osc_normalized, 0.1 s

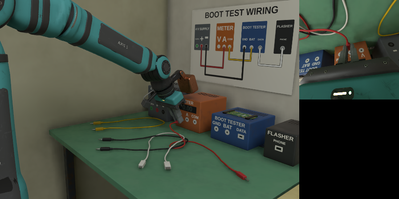R 622 265 50, 48 13 -87, -27 96 0, 9. Camera 153 -617 344, 36 91 -22, 93 -37 0

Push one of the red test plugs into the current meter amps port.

[0.013, 0.001, 0.000, -0.002, -0.006, 0.000, 0.99]
